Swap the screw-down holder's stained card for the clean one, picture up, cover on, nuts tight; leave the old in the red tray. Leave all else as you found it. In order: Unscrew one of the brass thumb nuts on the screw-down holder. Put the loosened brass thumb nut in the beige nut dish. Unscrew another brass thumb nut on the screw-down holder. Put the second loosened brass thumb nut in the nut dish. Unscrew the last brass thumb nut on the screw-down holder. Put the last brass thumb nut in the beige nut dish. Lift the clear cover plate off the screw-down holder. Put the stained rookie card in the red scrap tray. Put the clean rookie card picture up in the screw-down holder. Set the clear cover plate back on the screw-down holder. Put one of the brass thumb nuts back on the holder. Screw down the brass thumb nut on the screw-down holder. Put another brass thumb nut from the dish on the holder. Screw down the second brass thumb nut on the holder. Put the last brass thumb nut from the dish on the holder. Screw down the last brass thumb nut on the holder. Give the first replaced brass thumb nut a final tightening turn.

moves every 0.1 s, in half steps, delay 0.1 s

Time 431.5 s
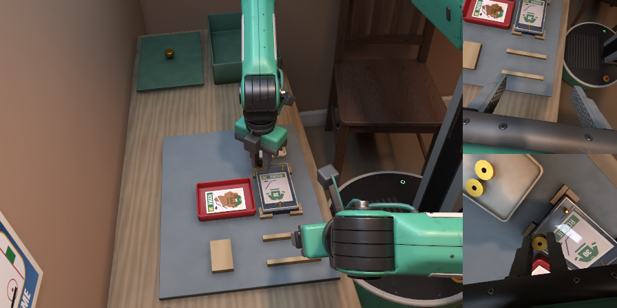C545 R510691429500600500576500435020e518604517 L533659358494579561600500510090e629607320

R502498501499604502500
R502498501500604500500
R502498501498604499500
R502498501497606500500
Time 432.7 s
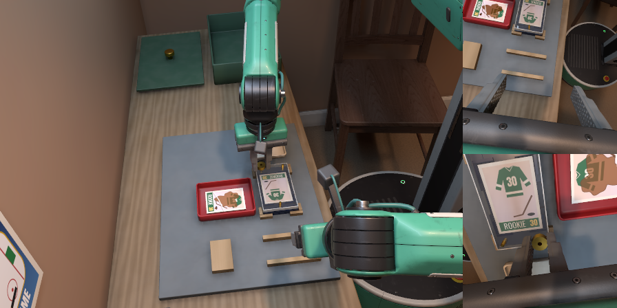C545 R510691429500600501400500496020e520614519 L533659358494579561600500510090e629607320

R500500503499606502500
R500500503499606502500
R500500503499604502500
R500500503499604502500
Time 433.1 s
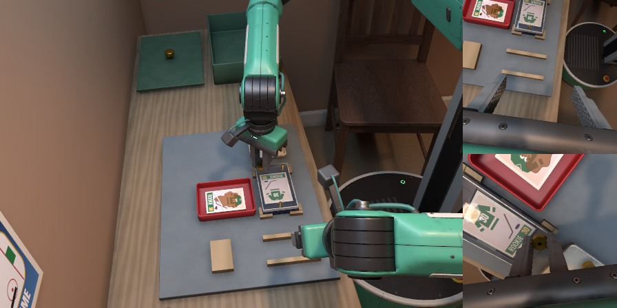C545 R511691429500600500421500561020e522618520 L533659358494579561600500510090e629607320

R500500503499604502500
R500500503500606500500
R500500503500606500500e518532498
R500500503499602502500
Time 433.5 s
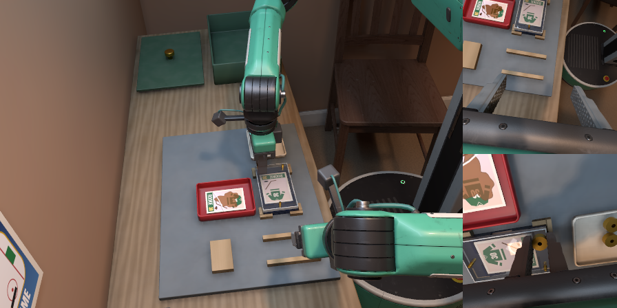C545 R511691429500600500498500600020e524623520 L533659358494579561600500510090e629607320

R499500504499604502500
R499500504499604502500
R499500504499606502500
R501500506500604500500
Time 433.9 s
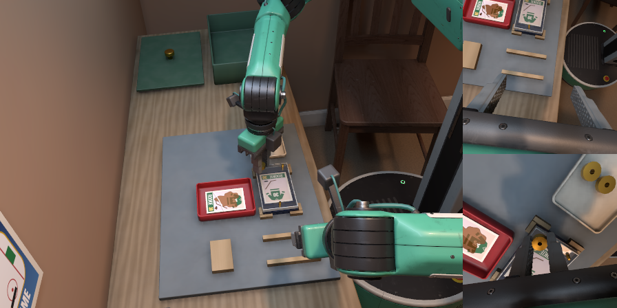C545 R511691429500600500570500571020e528630520 L533659358494579561600500510090e629607320

R502500504500598500500
R502500504499562502500
R502500504499522502500
hold
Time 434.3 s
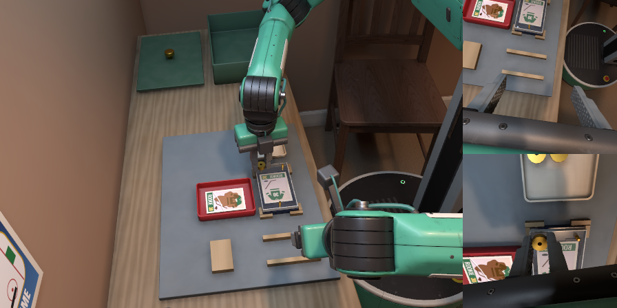C545 R510691429500600500598500522020e531635520 L533659358494579561600500510090e629607320

hold
R502500504500498500511
hold
hold
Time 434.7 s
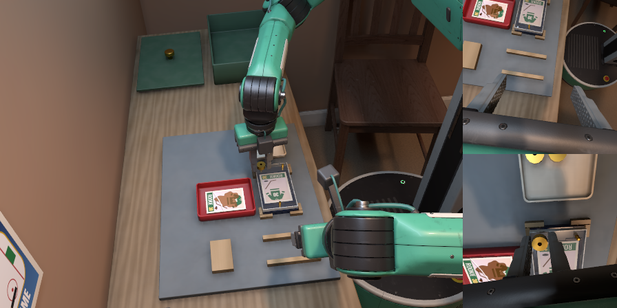C545 R510691429500600500598500522031e531635520 L533659358494579561600500510090e629607320

hold
R502498501500492500500
R502498501500456500500
R502498501500416500500
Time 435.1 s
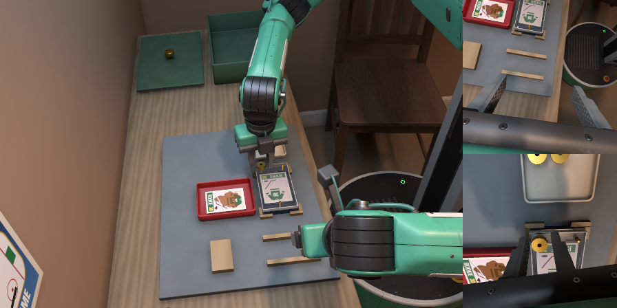C545 R511691429500600500596500529031e531635520 L533659358494579561600500510090e629607320

R500496503500400500500
R500496503500396500500
R502498501500396500500
R502498501500396500500
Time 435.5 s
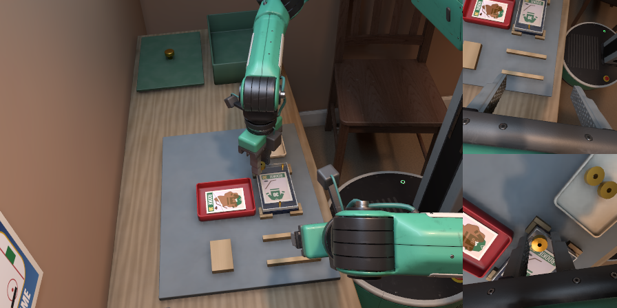C545 R510691429500600500550500586031e527629521 L533659358494579561600500510090e629607320

R502498501500394500500
R502496501500396500500
R502496501500396500500
R503498502500396500500
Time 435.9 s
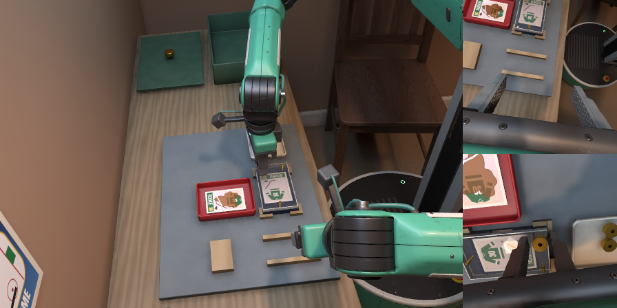C545 R510691429500600500473500596031e524623521 L533659358494579561600500510090e629607320

R502498501500394500500
R502498501500396500500
R502496501500396500500
R503496502500396500500
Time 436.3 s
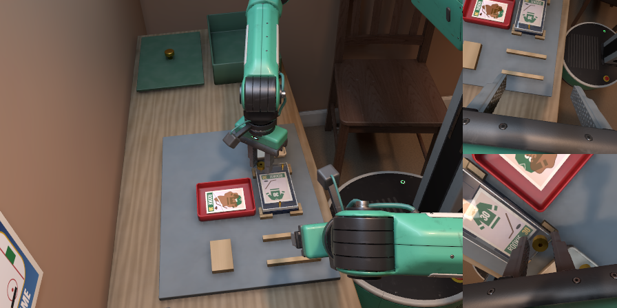C545 R510691429500600500412500548031e522618520 L533659358494579561600500510090e629607320

R500496503500398500500
R500498503501396498500
R502498501500396500500
R502498501500394500500
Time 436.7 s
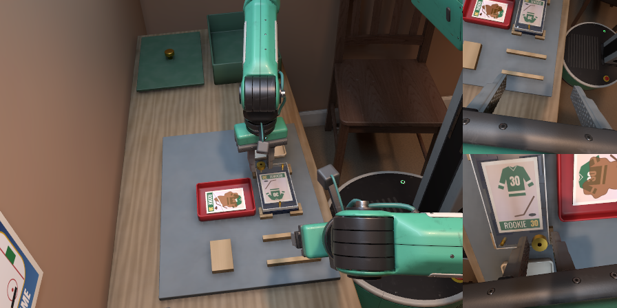C545 R510691429500600500404500471031e520613519 L533659358494579561600500510090e629607320

R500498503500396500500
R502496501500396500500
R503498502500398500500
R503498502500398500500
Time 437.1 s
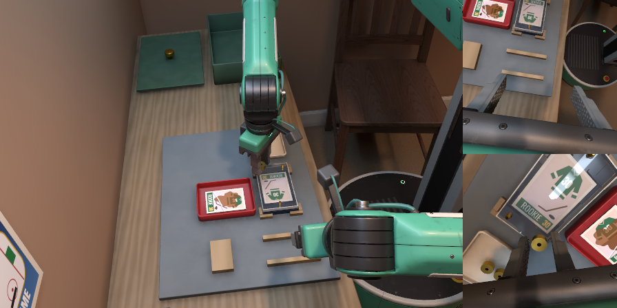C545 R510691429500600500446500416031e519609518 L533659358494579561600500510090e629607320

R500498503500396500500
R500498503502396501500
R502498501502396501500
R502496501500396500500
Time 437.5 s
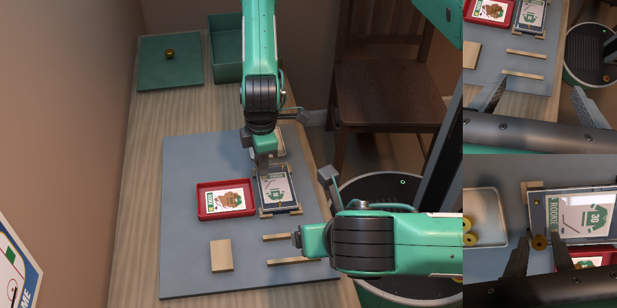C545 R510691429500600500530500405031e518606517 L533659358494579561600500510090e629607320

R502496501500394500500
R503498502500402500500
R503500502500440500500
R500498503500480500500
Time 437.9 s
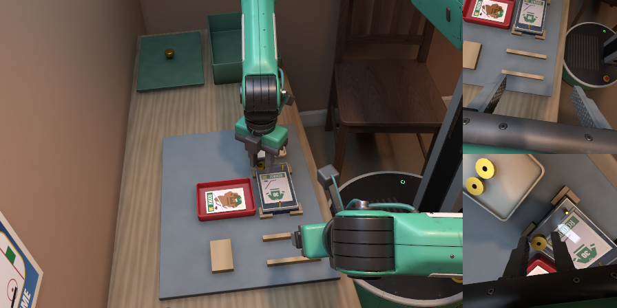C545 R511691429500600500583500445031e517603517 L533659358494579561600500510090e629607320

hold
R502496501500500500470
hold
hold
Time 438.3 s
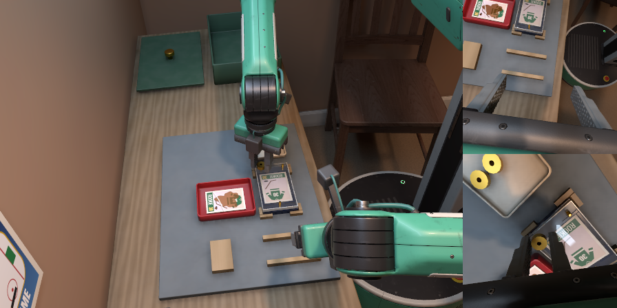C545 R510691429500600500588500453020e517603517 L533659358494579561600500510090e629607320

hold
R502498501500508500500
R502498501500544500500
R502498501500582500500
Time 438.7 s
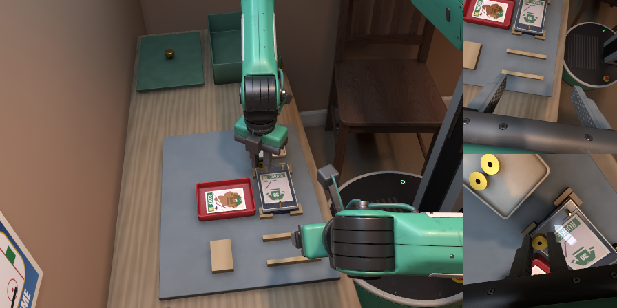C545 R510691429500600500585500447020e517603517 L533659358494579561600500510090e629607320

R502498504500602500500e505518503
R502498504500606500500
R503498502500604500500
R502498501500604500500
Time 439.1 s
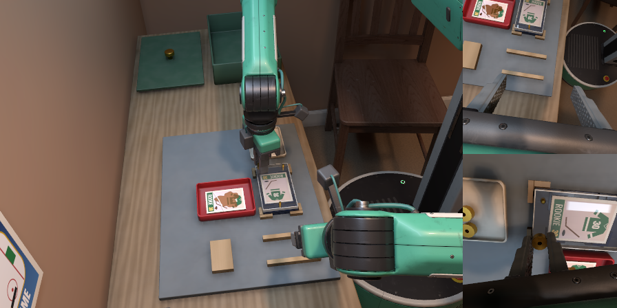C545 R510691429500600500534500406020e518606517 L533659358494579561600500510090e629607320

R502498501500604500500
R502500501499604502500
R502500501499606502500
R503498502497604500500
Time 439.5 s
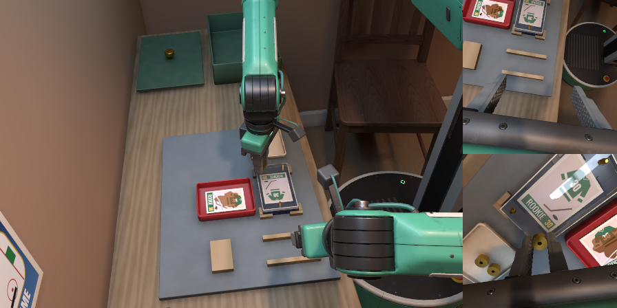C545 R510691429500600501449501414020e519609518 L533659358494579561600500510090e629607320

R502498501497604500500
R502500501498604499500
R502500501497606500500
R502500501499606502500
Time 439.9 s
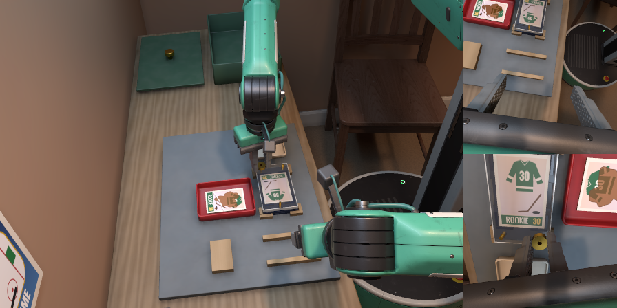C545 R510691429500600500403501477020e520612519 L533659358494579561600500510090e629607320

R502500501500604500500e512528501
R502500501499604502500
R502500501499604502500
R502500501499604502500
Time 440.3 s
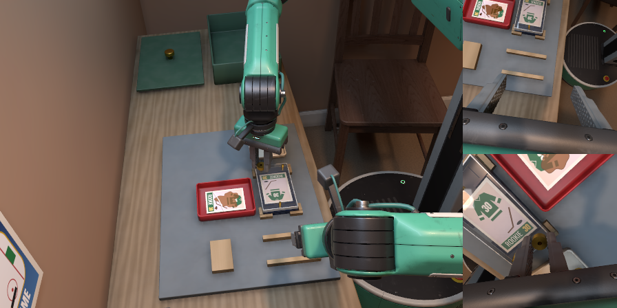C545 R511691429500600500415500553020e521617520 L533659358494579561600500510090e629607320

R500500503499606502500
R500500503499604502500
R500500503500604500500
R500500503500606500500
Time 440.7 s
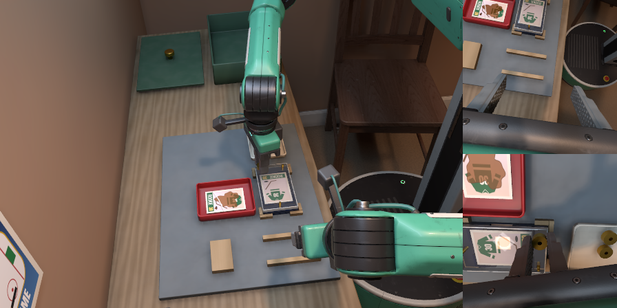C545 R511691429500600500479500598020e524622520 L533659358494579561600500510090e629607320

R500500503499604502500
R499500504499604502500
R499500504500604500500
R499500504500606500500
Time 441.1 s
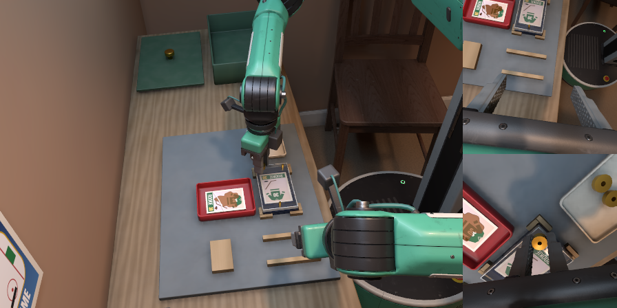C545 R511691428500600500555500584020e526627521 L533659358494579561600500510090e629607320

R499500504499606502500
R499500504499596502500
R501500506500558500500
R502500504500520500500
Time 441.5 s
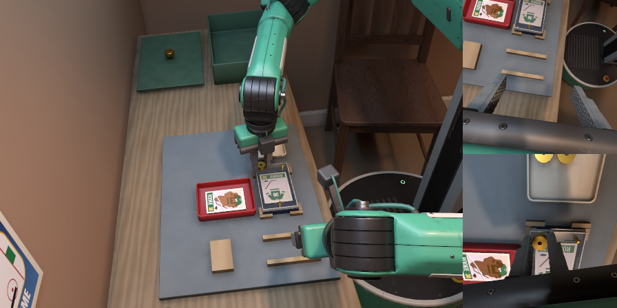C545 R510691428500600500597500526020e530633520 L533659358494579561600500510090e629607320

hold
hold
R502500504500500500510
hold
hold
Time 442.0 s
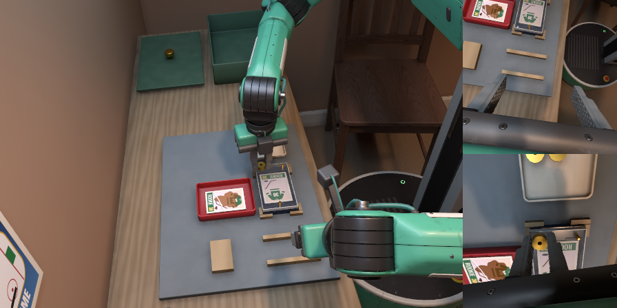C545 R510691428500600500598500522024e531634520 L533659358494579561600500510090e629607320

hold
R502498501499492502500
R502498501500456500500
R500498503500416500500
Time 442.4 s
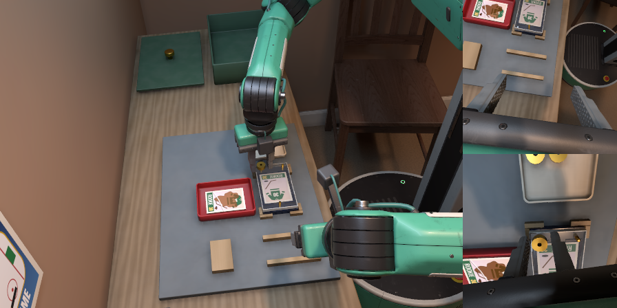C545 R511691429500600500597500524030e530634520 L533659358494579561600500510090e629607320

R500496503500398500500
R502496501500396500500
R502498501500394500500
R502498501500394500500
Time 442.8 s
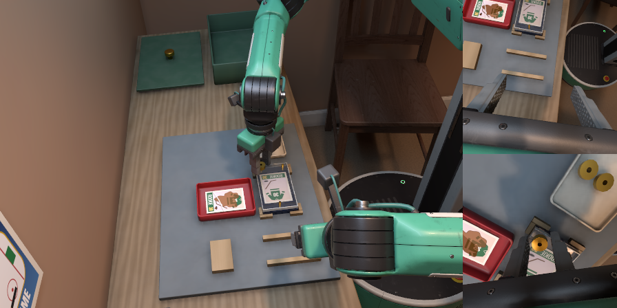C545 R510691429500600500559500581030e527628521 L533659358494579561600500510090e629607320

R502496501500396500500
R502498501500396500500
R500498503500396500500
R502496501500396500500
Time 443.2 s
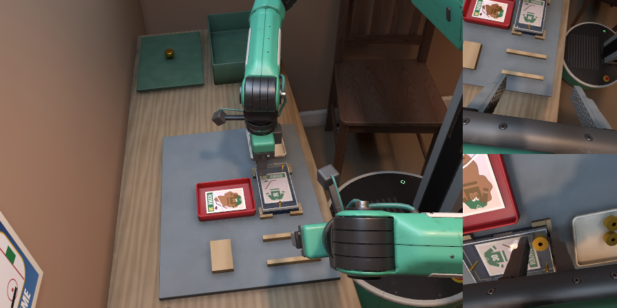C545 R510691429500600500483500599030e524622520 L533659358494579561600500510090e629607320

R503496502500396500500
R503498502500396500500
R500498503500396500500
R502498501501396498500e497488491
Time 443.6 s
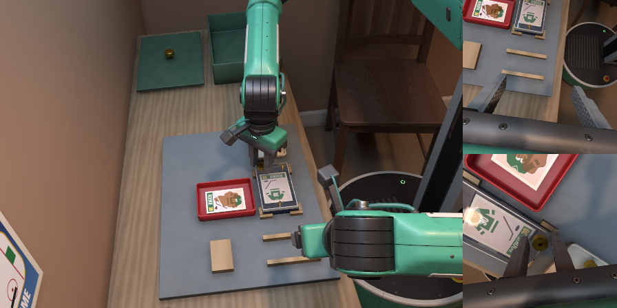C545 R510691429500600500418500557030e521617520 L533659358494579561600500510090e629607320

R502498501501396498500
R502498501500396500500
R500496503499396502500
R502496504500396500500
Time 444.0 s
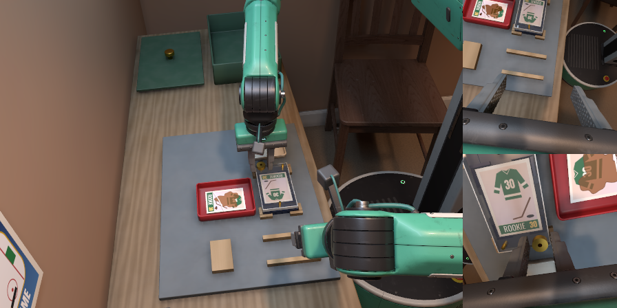C545 R510691429500600500402500481030e520613519 L533659358494579561600500510090e629607320

R502498501500396500500
R502498501500396500500
R500498503500394500500
R502498501500396500500
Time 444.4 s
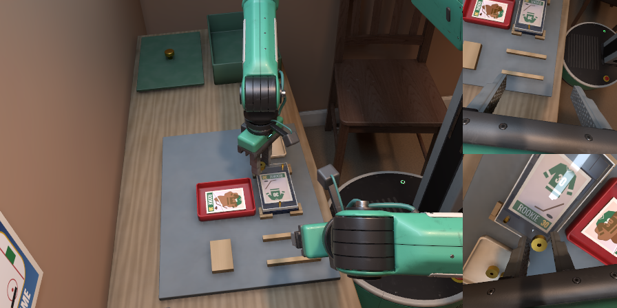C545 R510691429500600500445500416030e519609518 L533659358494579561600500510090e629607320

R502498501502396501500
R503498502502396501500
R503498502500396500500
R502498501500396500500
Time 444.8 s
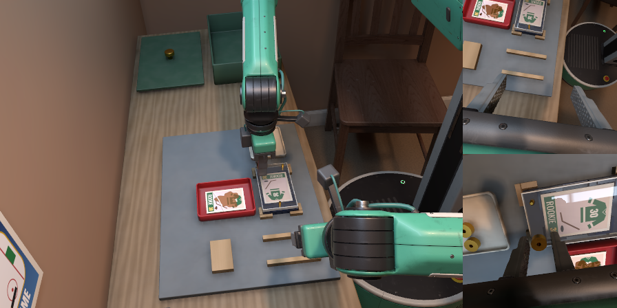C545 R510691429500600500521500402030e518606517 L533659358494579561600500510090e629607320

R500496503500396500500
R502496501500404500500
R502498501500440500500
R502498501502480501500
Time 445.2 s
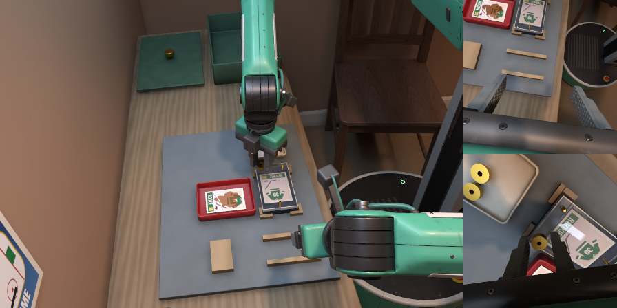C545 R510691429500600500579500438030e517603517 L533659358494579561600500510090e629607320

hold
R502498504500500500470
hold
hold
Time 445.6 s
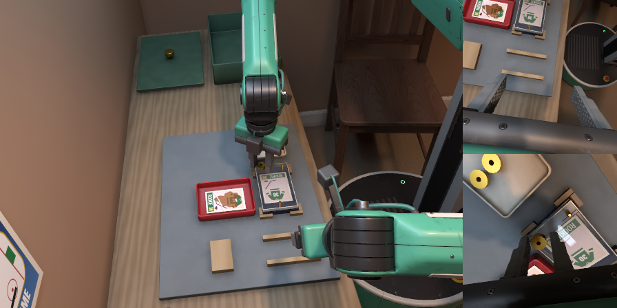C545 R510691429500600500588500453020e517603516 L533659358494579561600500510090e629607320

hold
R502498501500508500500
R502498501500544500500
R502498501500584500500
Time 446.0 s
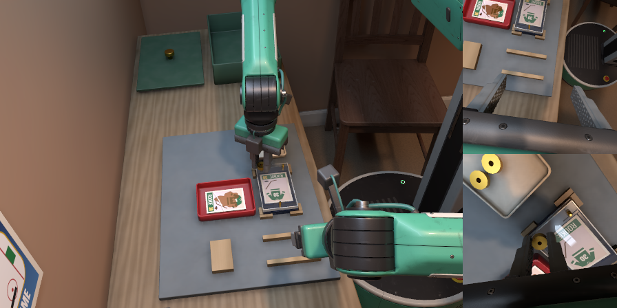C545 R510691429500600500587500451020e518603516 L533659358494579561600500510090e629607320

R502498501498602499500
R503498502497604500500
R503498502499606502500
R502498501498604499500
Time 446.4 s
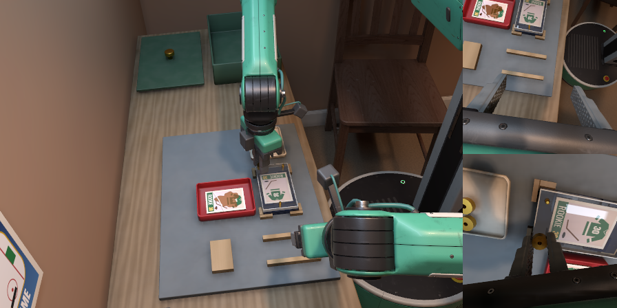C545 R510691429500600500544500410020e518605517 L533659358494579561600500510090e629607320

R502498501498602499500
R502498501500604500500e508522503
R503498502499606502500
R503500502497604500500
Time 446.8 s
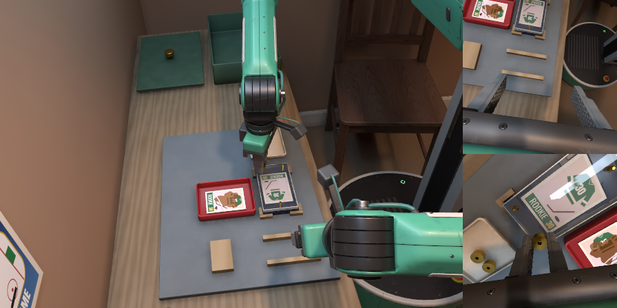C545 R510691429500600501457501410020e519609518 L533659358494579561600500510090e629607320

R502500501498602499500
R502498501498604499500
R502498501499606502500
R502498501499604502500
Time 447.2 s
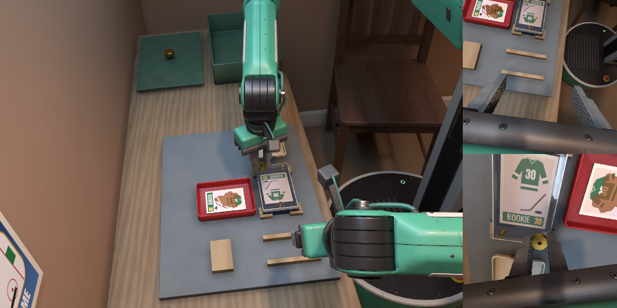C545 R510691429501600500405501468020e520612519 L533659358494579561600500510090e629607320

R502498501499604502500
R500498500499604502500
R500500500499604502500
R500500500499604502500
